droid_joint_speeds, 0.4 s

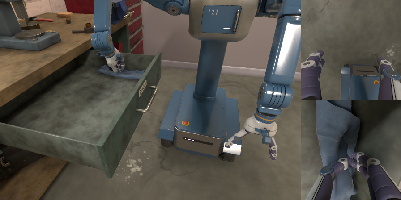R joints 145 61 105 117 81 12, 312 -464 651, -56 -2 -83, -83 -3 56, 0, tips 0 -6 146, 12 5 148, -12 4 147. L joints 113 -7 82 6 -26 92, 589 176 539, 5 -1 -100, 1 -100 1, 126, tips 0 75 145, 12 -74 147, -12 -74 147. Torso joints 484. Camera 1103 -30 1085, -76 -26 -59, -30 95 -3

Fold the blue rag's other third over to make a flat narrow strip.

[-0.27, -0.28, -0.16, 0.28, -0.08, -0.14, 1.00, 0.000, 0.000, 0.000, 0.000, 0.000, 0.000, 0.000, 0.000, 0.000, -0.01, 0.00, -0.02, 0.00, -0.01, 0.00, 0.00, 0.000, 0.000, 0.000, 0.000, 0.000, 0.000, 0.000, 0.000, 0.000, 0.000]
